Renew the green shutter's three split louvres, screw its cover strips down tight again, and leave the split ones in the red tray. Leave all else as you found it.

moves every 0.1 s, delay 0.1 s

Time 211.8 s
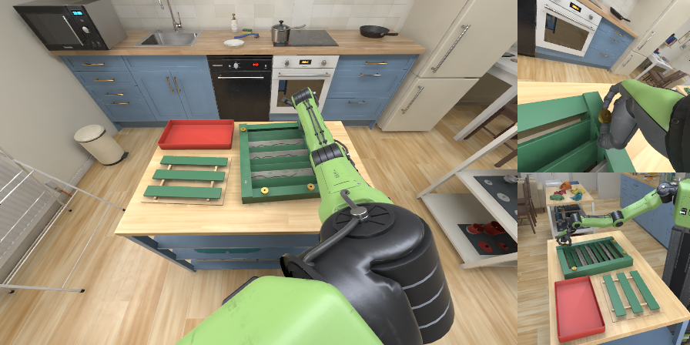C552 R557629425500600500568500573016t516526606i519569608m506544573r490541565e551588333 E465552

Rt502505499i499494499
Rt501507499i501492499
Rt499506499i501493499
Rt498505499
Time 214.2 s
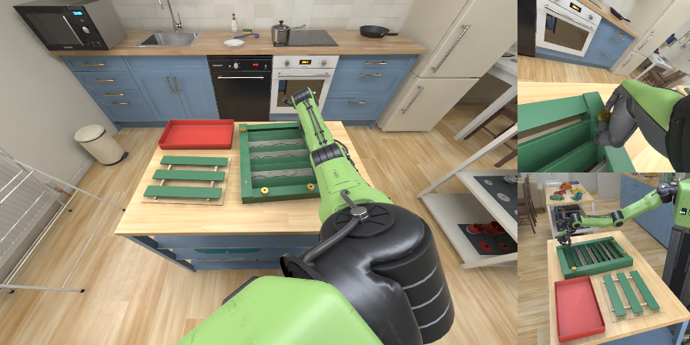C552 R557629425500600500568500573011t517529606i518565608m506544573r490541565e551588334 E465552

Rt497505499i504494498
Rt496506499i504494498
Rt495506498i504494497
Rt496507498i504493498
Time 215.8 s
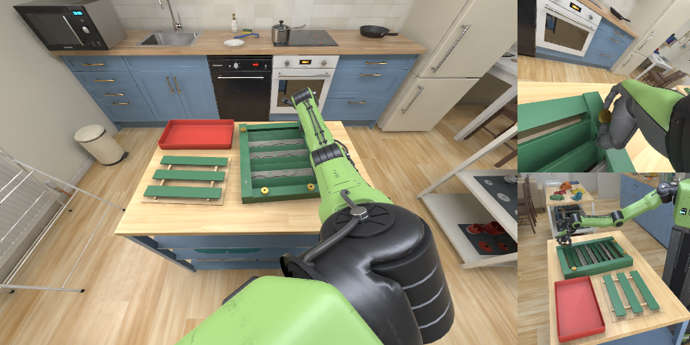C552 R557629425500600500568500573016t514526606i521569608m506544573r490541565e551588333 E465552

Rt503498501i497501500m500499501r500499502
Rt506500501i494499500
Rt503505500i497495500
Rt501505500
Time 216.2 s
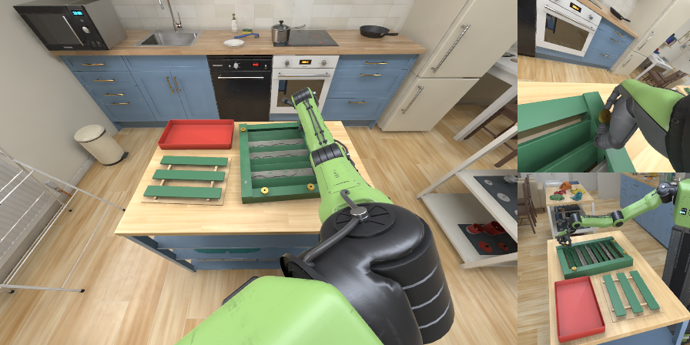C552 R557629425500600500568500573015t517526607i517568608m506543574r490540566e551588333 E465552

Rt500504500i500495500
Rt500501500i500499500
Rt500499499i500498499r500500499
Rt500501498i501496498m500500497r500500497
hold
Rt501503499i501495498m500500497r500500497
Rm500500497r500500497
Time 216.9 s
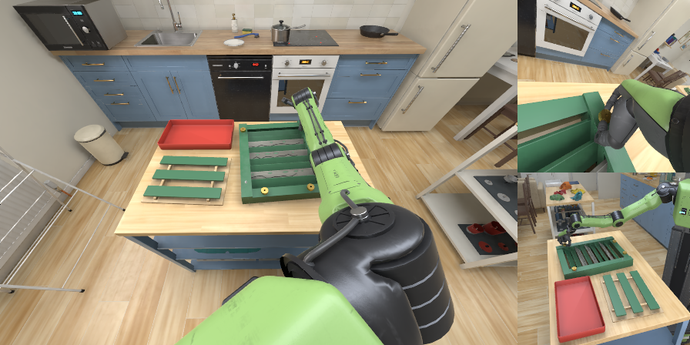C552 R557629425500600500568500573010t517529606i518565608m506543571r490540563e551588333 E465552

Rm500500497r500500497
Rt500503499m500500497r500500497
Rm500500497r500501497
hold
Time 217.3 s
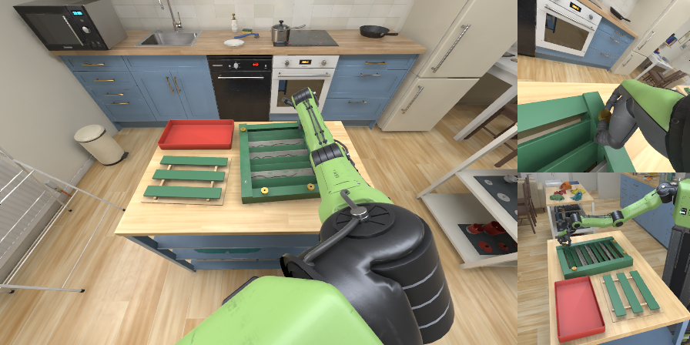C552 R557629425500600500568500573010t518529606i518564608m506543567r490541559e551588333 E465552

hold
Rm500501498r500501499
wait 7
R499499499
hold
hold
Rt500503499i500497499m500500501r500500501
Rt500499500i500503500m500500502r500500502
Rt500497500i500505500m500500503
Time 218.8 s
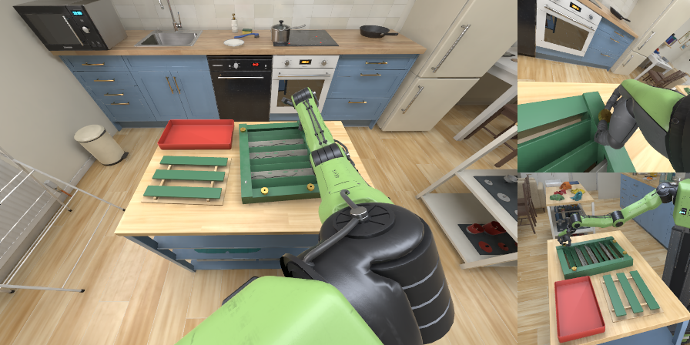C552 R557629425500600500569500573011t518529606i517566608m506544565r490542559e551588333 E465552

Rt501497500m500500503r500499502
Rr500499502
Rt502500500m500500502r500499502
Ri499500500r500500502
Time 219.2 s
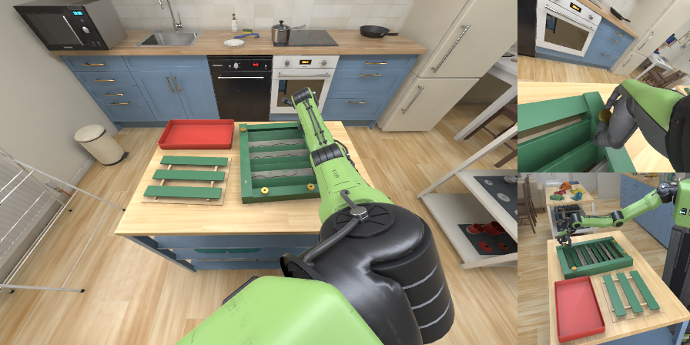C552 R557629425500600500568500573015t519527606i517570608m506544569r490541562e551588333 E465552

R500500500t501502500i500497500m500500502
Rt500504499i501494499r500500501
Rt499507499i501491499r500500501
Rt498506499
Ri501494498m500500501r500500501
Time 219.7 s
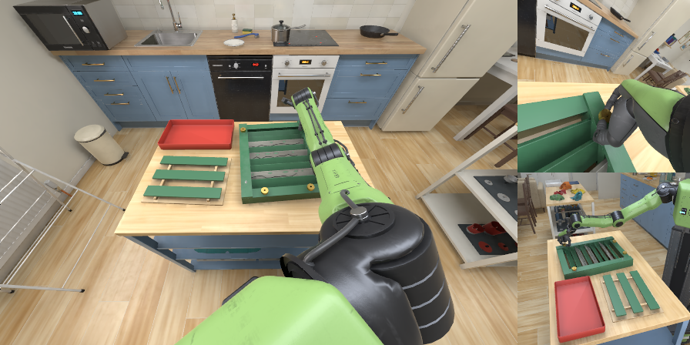C552 R557629425500600500568500573010t519530606i517565608m506544570r490541563e551588333 E465552

Rt497505498
Rt496505498i503494497
Rt495506498i504493498
Rt494506498i505493498
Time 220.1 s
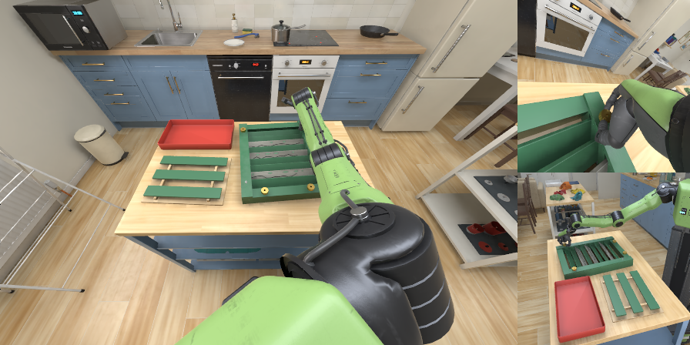C552 R557629425500600500568500573009t515531606i520565608m506544571r490541564e551588333 E465552

Rt495507498i505493498
Rt496508498i504492497
hold
Rt496502500i502498500
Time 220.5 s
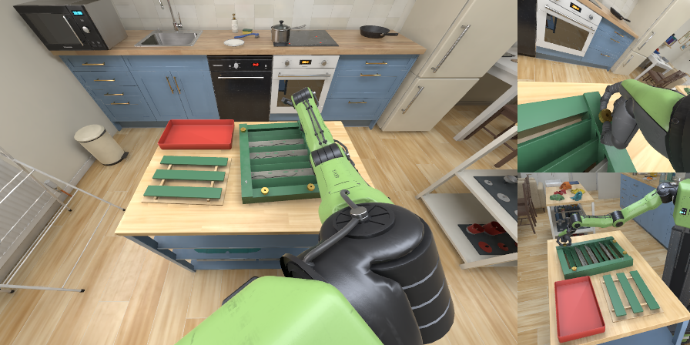C552 R557629425500600500568500573005t508533606i528561608m506544571r490541564e551588333 E465552

Rt496499500i503501500
Rt496497500i503503500
Rt500497500i501504500
Rt506496500i495506500r500500501
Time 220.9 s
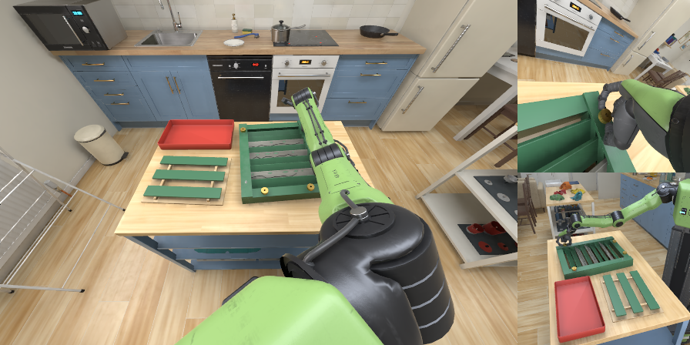C552 R557629425500600500568500573008t504531606i531564608m506544571r490541564e551588333 E465552

Rt512496500i489506500
Rt513497500i487504500
Ri492500500
Rt505502499i497496499
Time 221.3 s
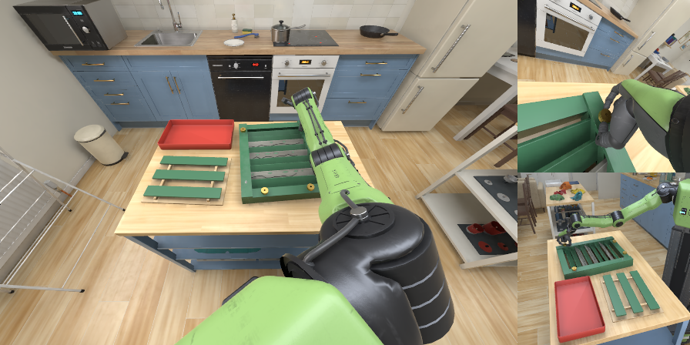C552 R557629425500600500568500573015t518527606i518569608m506544571r490541564e551588333 E465552

Rt501506499i500492499
Rt500507498i501492498
Rt498505499
Rt498505499
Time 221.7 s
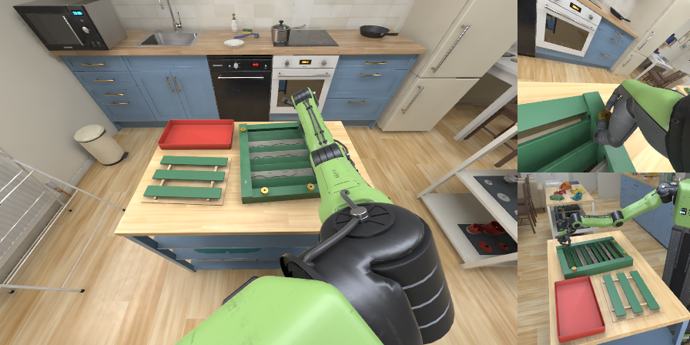C552 R557629425500600500568500573010t519530606i518565608m506544571r490541564e551588333 E465552

Rt497505498i503494498
Rt496506498i504494498
Rt495506498i505493498
Rt494507499i504493498
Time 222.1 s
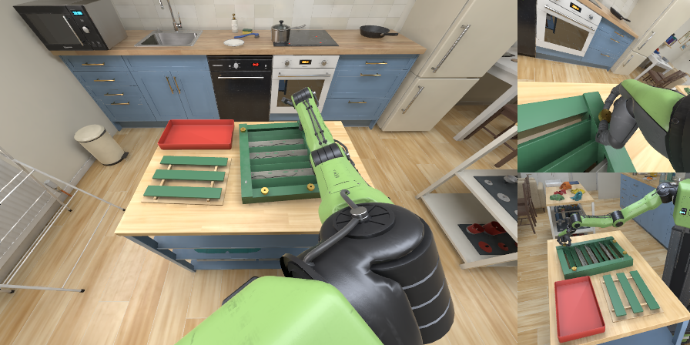C552 R557629425500600500568500573009t514531606i522564608m506544571r490541564e551588333 E465552

Rt495508499i503492498
Ri502492498
Rt499507498
Rt497500500i503500500
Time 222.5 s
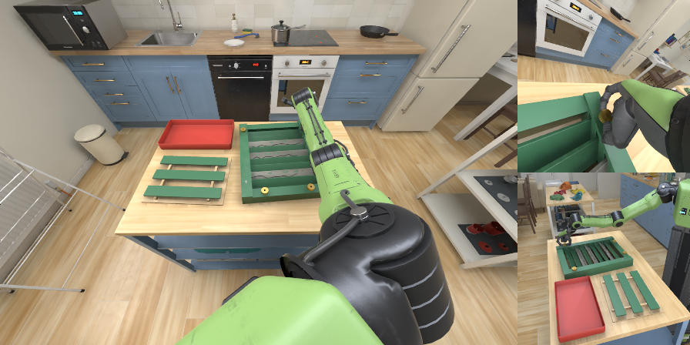C552 R557629425500600500568500573004t507533606i528561608m506544571r490541564e551588333 E465552

Rt496497500i504503500
Ri502504500
Rt503496499i498505499
Rt510496499i491506499
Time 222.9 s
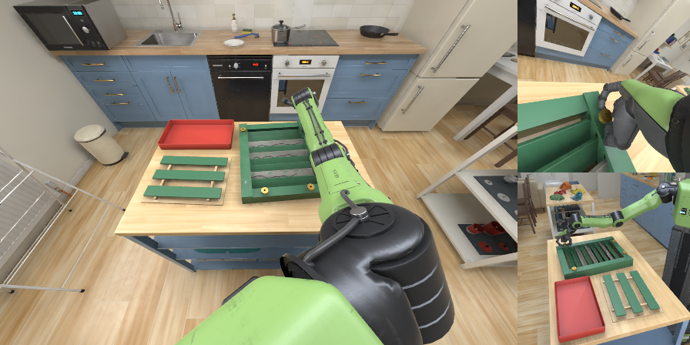C552 R557629425500600500568500573009t504530606i530565608m506544571r490541564e551588333 E465552

Rt514496500i487505500
Rt512498500i490502500
Rt506501500i495498500
Rt502505499i499493499
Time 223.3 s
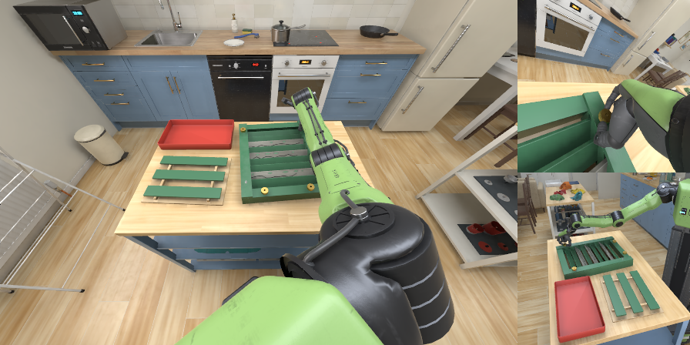C552 R557629425500600500568500573014t519527606i518569608m506544571r490541564e551588333 E465552

Rt500507499i501491499
Rt498506499
Ri501494498
Rt497505498i502494497
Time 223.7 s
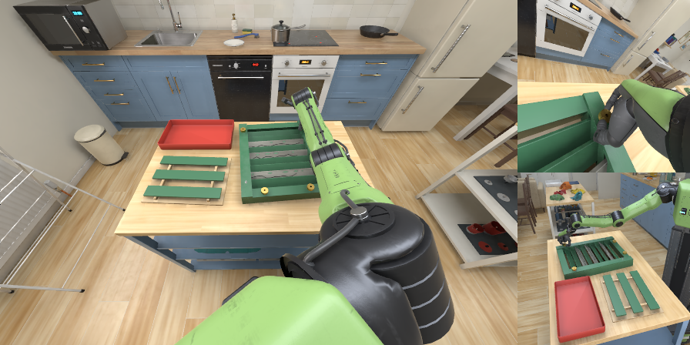C552 R557628425500600500568500573010t518530606i518565608m506544571r490541564e551588334 E465552

Rt496505498i503494498
Rt495506498i505494498
Rt495507498i505493498
Rt495507499i504493498
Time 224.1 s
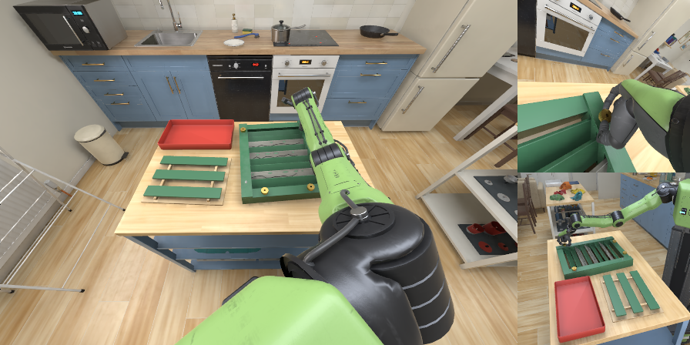C552 R557629425500600500568500573008t513531606i523564608m506544571r490541564e551588333 E465552

Rt496508499i502492498
Rt498508498i501493498
Rt497501500i503499500
Rt496498500i504502500
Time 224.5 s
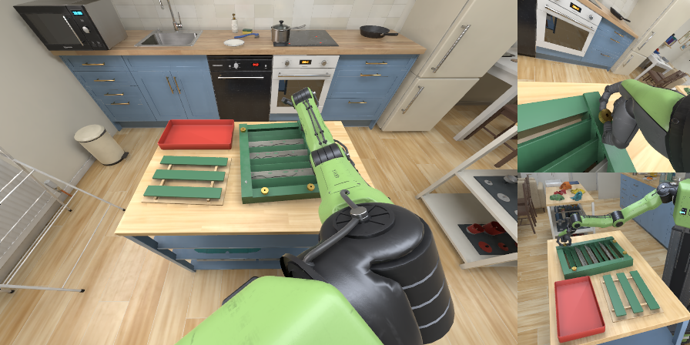C552 R557629425500600500568500573004t506534606i528561608m506544571r490541564e551588333 E465552

Rt496497500i503503500
Rt501497500i500505500
Rt507496500i493506500
Rt513496500i488505500
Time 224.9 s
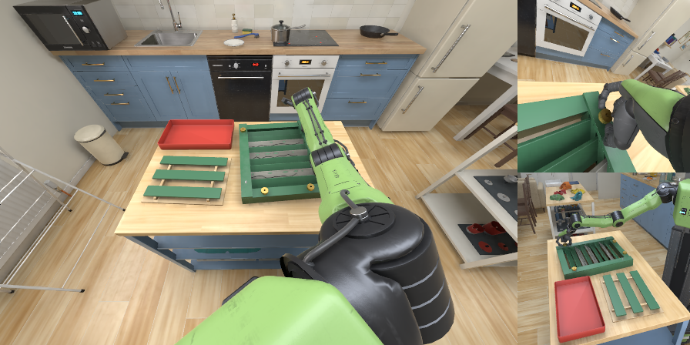C552 R557629425500600500568500573011t506530606i529566608m506544571r490541564e551588333 E465552

Rt513497500i488503500
Rt509500499i493499499
Rt504503499i498495499
Rt501506498i501492498
